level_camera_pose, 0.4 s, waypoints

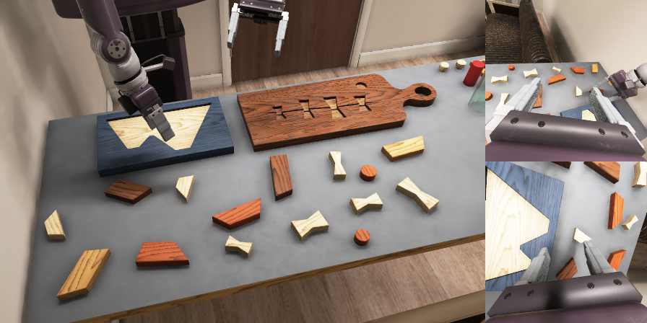R -197 682 707, 31 95 -9, 56 -26 -79, 66. L 21 519 799, -20 48 -86, -98 -9 17, 94. Base. Camera 828, -1 75 66, 100 1 0
R451670427531595491556474421066 L505630450480548414402491517094 B500500500

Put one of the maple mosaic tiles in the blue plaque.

R459680419510597479583480448059 L505630450480548414402491518094
